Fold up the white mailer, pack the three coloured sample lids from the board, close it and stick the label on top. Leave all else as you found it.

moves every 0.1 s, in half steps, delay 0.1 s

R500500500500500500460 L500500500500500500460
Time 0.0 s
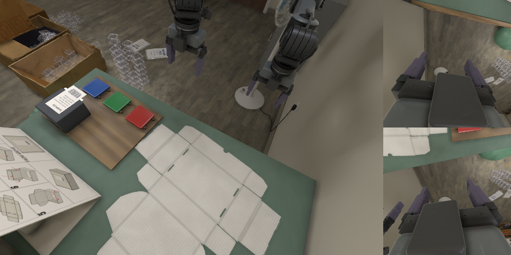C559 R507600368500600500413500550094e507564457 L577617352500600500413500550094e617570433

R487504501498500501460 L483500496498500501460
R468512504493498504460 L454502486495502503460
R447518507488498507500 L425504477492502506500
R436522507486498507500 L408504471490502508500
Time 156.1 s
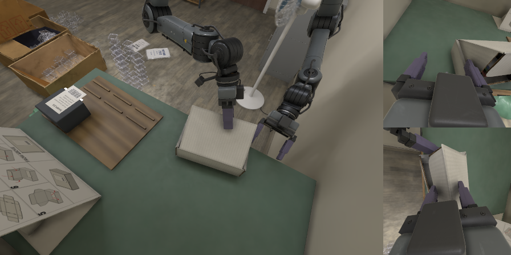C559 R545621326520585450472456414053e479591424 L576632308449543425416495554094e643587428

R500524502
R500526502
R499528506
R498528510500500500507
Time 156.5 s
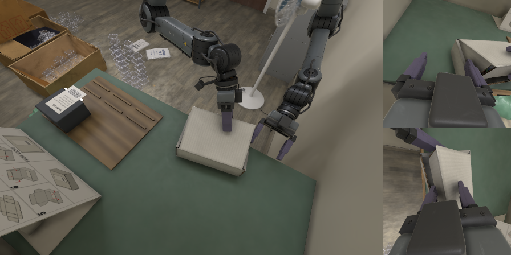C559 R545626327520584450472456415053e476591424 L576632308449543425416495554094e643587428

R490518522502500499500
R485510533504502499500
R489512536506502500500
R498518531506500500500
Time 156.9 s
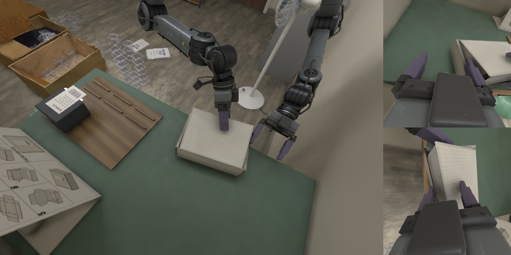C559 R544629332520585451472458414060e474591428 L576632308449543425416495554094e643587428

R504522524506500500500
R503526519506500500500
R503526513507500498500
R501522511
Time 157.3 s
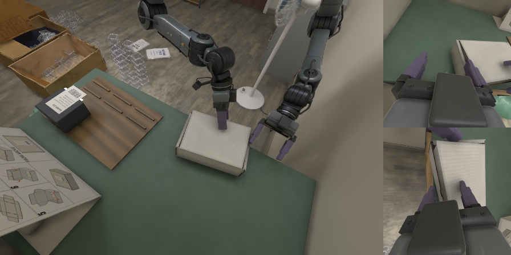C559 R544633334521586454471461413060e476591430 L576632308449543425416496554094e643587428

R502518509504500499500
R500518506
R501516504
R501512504
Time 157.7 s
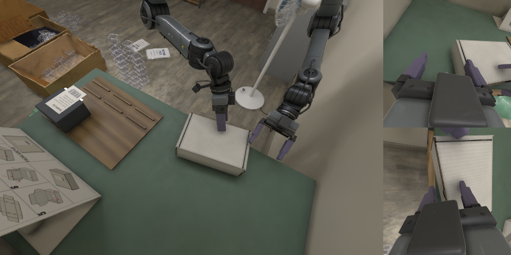C559 R544637335521587456471462412060e477591431 L576632308449543425416496554094e643587428

R501508504
hold
hold
R492474506498506501500
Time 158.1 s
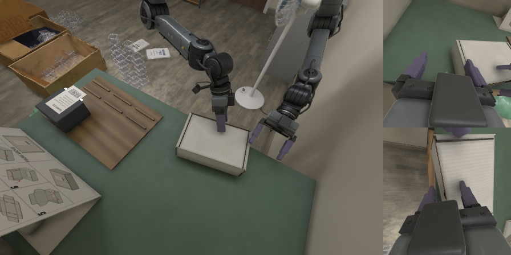C559 R544637335521587455471462412060e476591430 L576632308449543425416496554094e643587428

R479444509495512503500 L503528511
R458426512494516507500 L501510511
R440426516494520509500 L502488509502500486460
R420442521492522508500 L501470504501500490460
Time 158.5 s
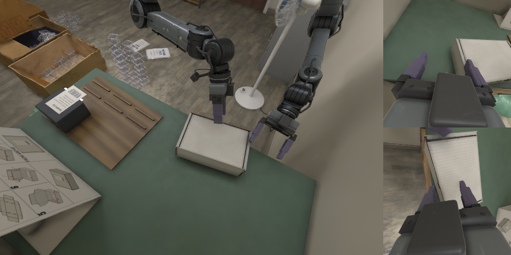C559 R536623337512585449463457418060e463588426 L577631310451546426416498554094e644586429

R403462523490522508500 L499462498499500496460
R395480525492520508500 L500478498
R392492526492518506476 L500494500498500500460
R396496527492518506500 L500500502498500500460
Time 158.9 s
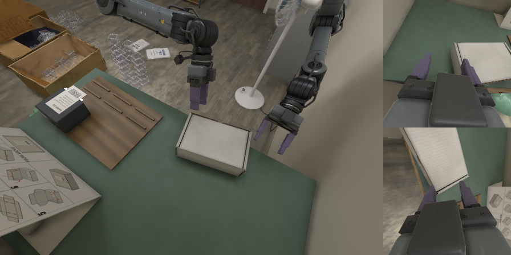C559 R514617342499582443453449428060e438573421 L577626309452547426416500554061e645586429

R394496527492518506500 L500502502500500500460
R392496526492520508500 L500500498500500500460
R396498529492520506500e440404460 L500500498500500500460
R389496530492520508500e462432480 L502500499500500500460
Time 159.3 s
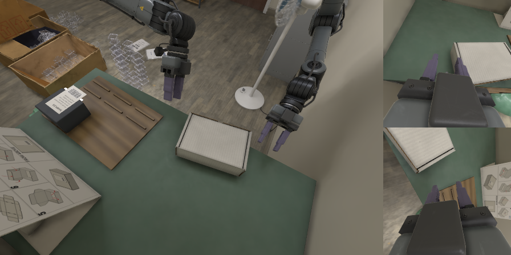C559 R491616348487578438446442439036e420551414 L577626309452547426416500554030e645586429

R399500534494516509500e482462498 L500502502500500500470
R412500529491512512500e495490505
R419500525489506518500e501510521
R425500526488504522500e499522551
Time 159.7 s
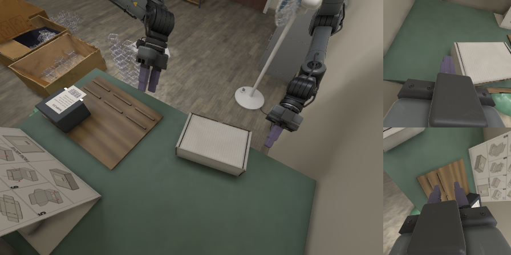C559 R471615354475572435446434448036e417546416 L576626310452547426416500554000e645586429

R427502529486502521500e500520581
R428502531486502521500e497508584
R426500533486502521500e495494577
R417500535484504523500e495486575
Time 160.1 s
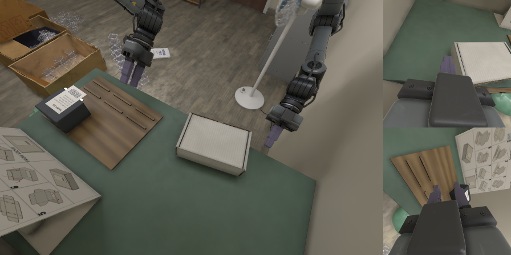C559 R454615361464560429456421456036e415547434 L576626310452547426416500554000e645586429

R405500542483504527500e497482576
R400498545483504527500e499478570
R402500545481504526500e504484567
R401504541481504528500e513498561
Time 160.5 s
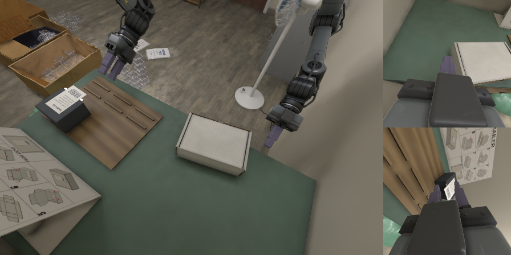C559 R433614370452541423472409469036e415542449 L576626310452547426416500554000e645586429

R407516534482504529500e521512555
R424536516487502519500e527526542
R443554496494502509500e531538531
R465554485e531540522
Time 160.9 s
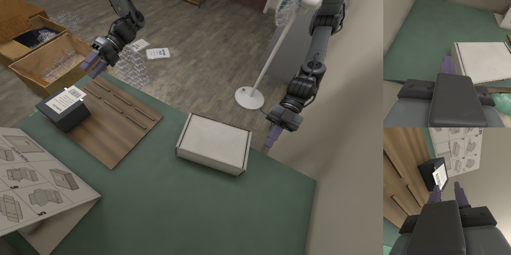C559 R415622373446526420485403479036e420547458 L576626310452547426416500554000e645586429

R481544485e527534515
R494524492
R499508498 L500500500
hold
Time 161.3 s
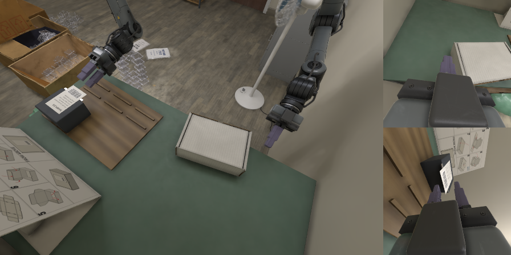C559 R413627371445526420485403479036e423551461 L577626310452547426416500554000e645586429

R500500500
R499502498
R491510487
R484516475
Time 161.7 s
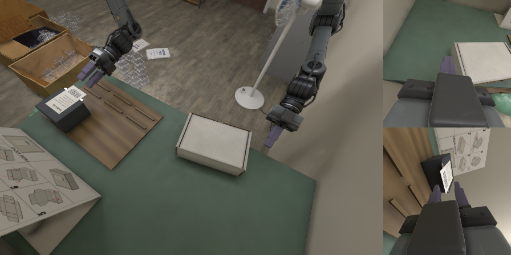C559 R412628370445526420485403479036e424552460 L577626310452547426416500554000e645586429

R481514470
R482510473
R485506480
R488502482
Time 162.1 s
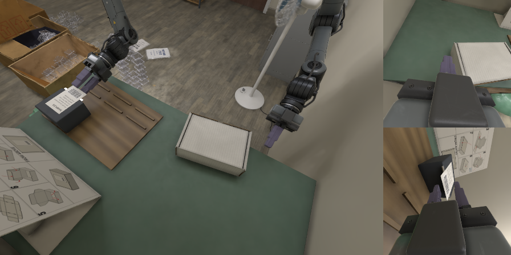C559 R408631364445526420485403479036e424554458 L576626310452547426416500554000e645586429

R492500490
hold
hold
R502500500500500500464
hold
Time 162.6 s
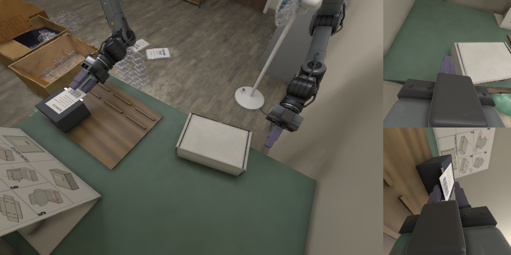C559 R407631363445526420485403479036e424554457 L576626310452547426416500554000e645586429

R500500500
hold
hold
hold
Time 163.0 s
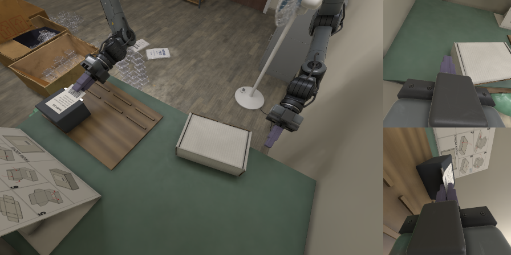C559 R407631363445526420485403479000e424554457 L576626310452547426416500554000e645586429

hold
hold
R506482508
R511458513500498500500
R519440521502496500500
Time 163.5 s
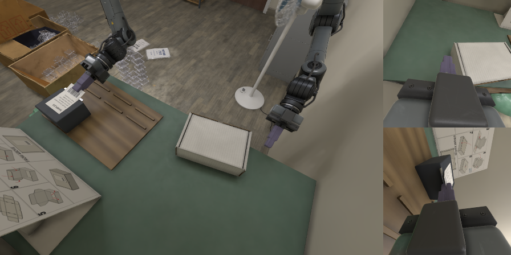C559 R408628363445526420485403479000e422551458 L576626309452546426416500554000e645586429

R527430517502494500500 L496500501502502499500
R546434505500494500500 L474494497508508494500
R568448492500494498500e506492526 L450488495511514488500
R582470479500494500500e531532539 L436484494514516485500
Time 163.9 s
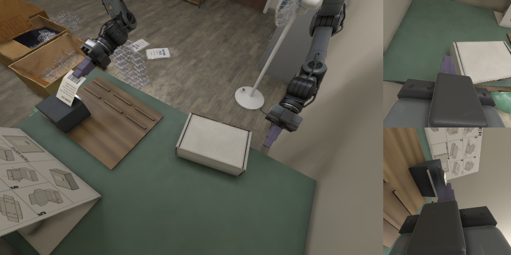C559 R416614366449527418486404477000e418542460 L572625309450551430418501558000e644586424

R587488473500494500500e544556530 L429486496518518484500
R589496465498494500500e546564514 L427484496519520482500
R589498465498494500500 L427484496519520482500
R589500467500494500500 L426484498519520482500
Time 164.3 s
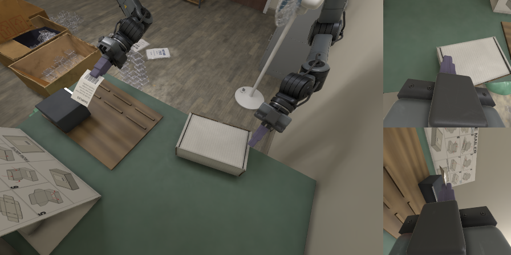C559 R435611360452527416487404476000e428556464 L557622308449565444427502569000e636588408

R589502467502494500500 L431486497519520482500
R589500467500494500500 L440490493519520482500
R589500467500494498500 L455496491517520482500
R589500467500494498500 L471502491516522479500
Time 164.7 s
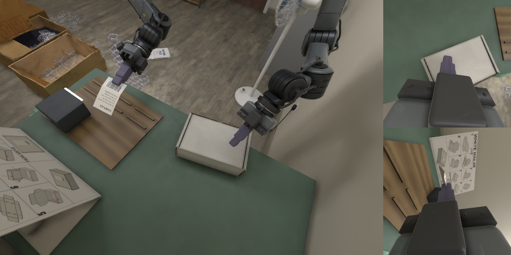C559 R455611353456528415488404475000e441570463 L543619307452579462439501579000e622586390

R589500467500494500500 L484508492516522479500
R589500467500494500500e562548475 L492510492514520479500
R589500467500494498500e561544470 L494510492513520481500
R589500467502494499500 L495506495509512488500
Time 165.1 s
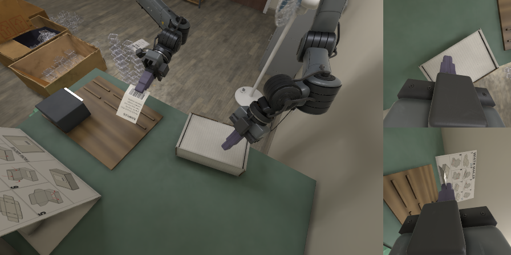C559 R475611346459528413488404474000e456581458 L539621305460589478452500588000e611580376

R589502467502494500500e581538483 L499502498503504495500
R590502469500494500500e589532490
R590502469500494498500e583526482
R587500466500494498500
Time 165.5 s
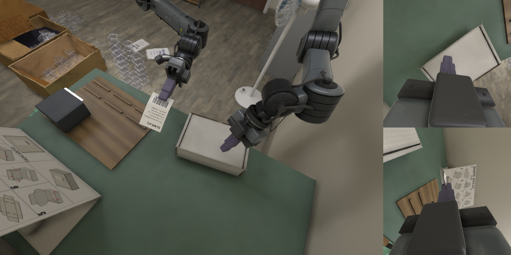C559 R495611339463529412489404473000e474588455 L539622305463591482455500589000e609579374

R587500466500494500500
R588500469502494500500
R588502469502494499500
R584504470500496498500
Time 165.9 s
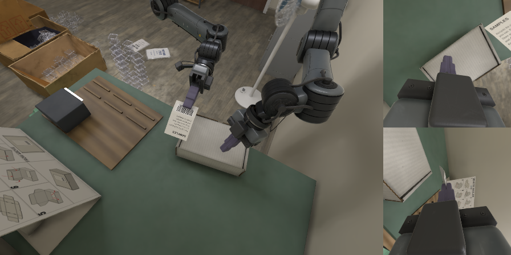C559 R514611332467530411490405472000e490591448 L539622304463591482455500589000e609579374

R577506472500496500500
R564508477500496500500
R548506483500496500500
R527502492
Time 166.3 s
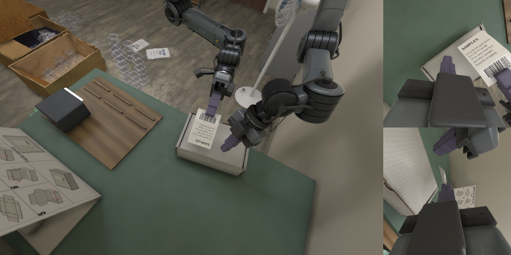C559 R530613327469530410490405472000e501591442 L539622304463591482455500589000e610579374

R509500498
hold
hold
hold
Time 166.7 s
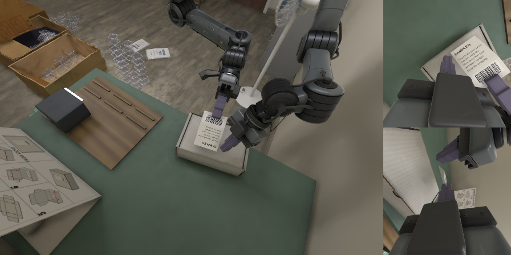C559 R532613326470530410491405471000e502591441 L539622304462591482455500589000e610579374

R502520500
R504540501
R505544505500498500500
R505538512 L496500501
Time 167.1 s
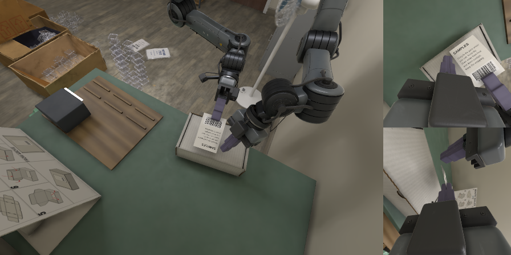C559 R533618326470530409491405471000e502591441 L539622304462591482455500589000e610579374

R503538513 L473508510
R503534511 L450520518
R503528511 L439530522
R504522509502500499500 L441534522
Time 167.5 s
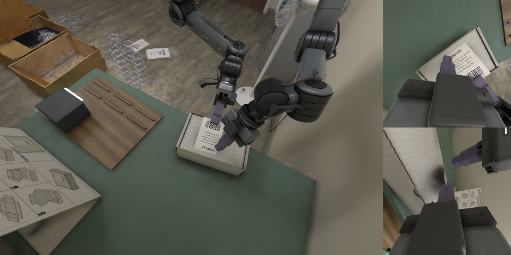C559 R534626329471530409491405471000e503591443 L531625307463591482455499589000e606579375

R503514505 L464538513
R501508502 L486538505
L498530501
R500502500500500500513 L500520502
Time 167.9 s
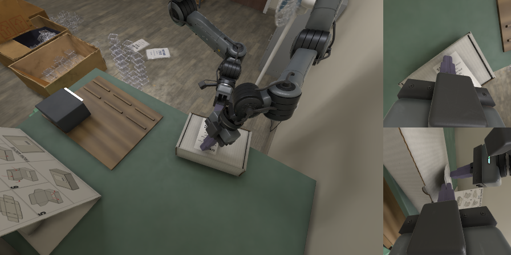C559 R534629330471531410490405471000e503591443 L525633309463591482455500589000e606579376

L501514502
L501514502500498500500
R501500502500500500500 L501514502
hold
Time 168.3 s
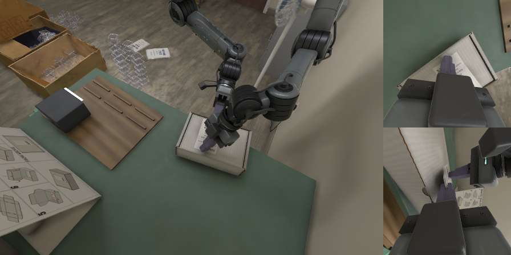C559 R534629330471531410490405471013e503591443 L524633309462591481455500589000e606580376

hold
hold
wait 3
R498500501
hold
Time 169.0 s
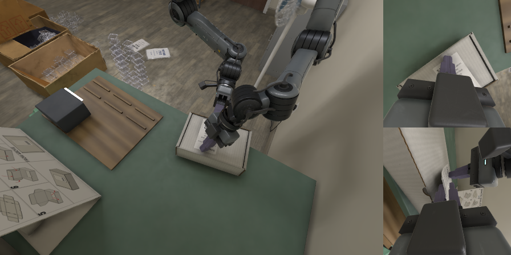C559 R534629330471531410490405471013e503591443 L524633309462591481455500589000e606580376

hold
R500500502
hold
R500498506
R506494526
R512488549e493498527
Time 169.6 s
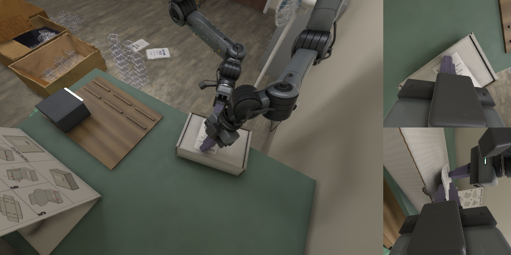C559 R534629331470531410490405471013e503591445 L524633309462591481455500589000e606580376

R512478567
R506468576 L501512502
R499460578e496480580 L501498504
R485454575500500500540e502468598 L504484509
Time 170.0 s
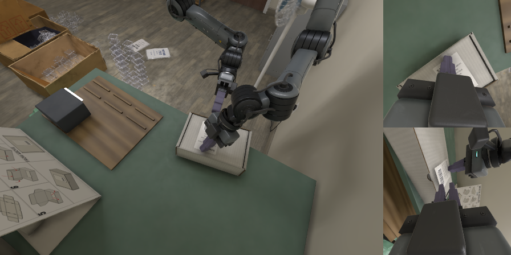C559 R536623346471531410490405470013e501588457 L524633309462591481455500589000e606580376

R465450565500500500540e478470585 L510482527
R446452550498500501540 L514494543
R441456539498500501540 L511514532
R448462532498502500540 L503528511
